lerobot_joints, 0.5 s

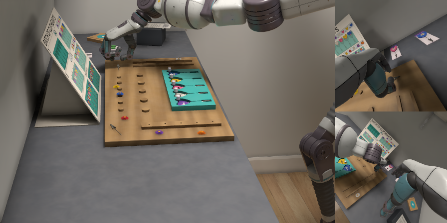R joints 26 143 -35 123 -22 7 153, 537 -546 283, 0 0 -100, 100 0 0, 119, tips 21 -14 152, 30 130 154, 6 130 155. L joints 97 -23 -85 46 34 -63 64, 780 -467 45, 5 -4 -100, -96 27 -6, 7, tips 24 -38 134, 26 -78 136, 8 -54 93. Torso joints 441. Camera 1543 1374 696, -43 -81 -40, -88 47 0
{"right_j1.pos": 26.2, "right_j2.pos": 142.8, "right_j3.pos": -34.8, "right_j4.pos": 123.0, "right_j5.pos": -22.4, "right_j6.pos": 6.6, "right_j7.pos": 153.1, "right_grip.pos": 100, "right_thumb_x.pos": 21.3, "right_thumb_y.pos": -13.5, "right_thumb_z.pos": 151.9, "right_index_x.pos": 30.0, "right_index_y.pos": 129.6, "right_index_z.pos": 153.6, "right_middle_x.pos": 5.7, "right_middle_y.pos": 130.3, "right_middle_z.pos": 154.5, "left_j1.pos": 97.2, "left_j2.pos": -22.9, "left_j3.pos": -85.5, "left_j4.pos": 46.0, "left_j5.pos": 33.5, "left_j6.pos": -63.0, "left_j7.pos": 63.7, "left_grip.pos": 6, "left_thumb_x.pos": 23.9, "left_thumb_y.pos": -38.3, "left_thumb_z.pos": 133.5, "left_index_x.pos": 26.4, "left_index_y.pos": -77.9, "left_index_z.pos": 135.9, "left_middle_x.pos": 8.4, "left_middle_y.pos": -54.3, "left_middle_z.pos": 92.6, "t1.pos": 441.5}

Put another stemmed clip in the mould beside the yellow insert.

{"right_j1.pos": 26.3, "right_j2.pos": 142.7, "right_j3.pos": -34.8, "right_j4.pos": 123.0, "right_j5.pos": -22.4, "right_j6.pos": 6.6, "right_j7.pos": 153.1, "right_grip.pos": 100, "right_thumb_x.pos": 21.2, "right_thumb_y.pos": -13.5, "right_thumb_z.pos": 151.9, "right_index_x.pos": 30.0, "right_index_y.pos": 129.5, "right_index_z.pos": 153.6, "right_middle_x.pos": 5.7, "right_middle_y.pos": 130.2, "right_middle_z.pos": 154.5, "left_j1.pos": 95.8, "left_j2.pos": -23.5, "left_j3.pos": -86.0, "left_j4.pos": 44.3, "left_j5.pos": 32.2, "left_j6.pos": -61.4, "left_j7.pos": 63.9, "left_grip.pos": 6, "left_thumb_x.pos": 23.9, "left_thumb_y.pos": -38.1, "left_thumb_z.pos": 133.6, "left_index_x.pos": 26.4, "left_index_y.pos": -77.9, "left_index_z.pos": 135.9, "left_middle_x.pos": 8.5, "left_middle_y.pos": -54.3, "left_middle_z.pos": 92.1, "t1.pos": 441.5}
